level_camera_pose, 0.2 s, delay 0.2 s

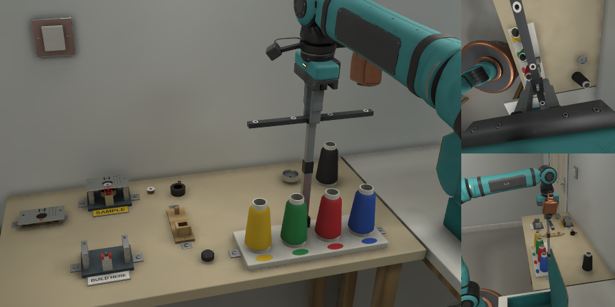R 170 444 1012, 0 100 0, -26 0 97, 21. Camera 734, 1 47 88, 100 -1 0
R542611503500600500474500597021

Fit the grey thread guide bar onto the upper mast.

R542611503500600500474500597034
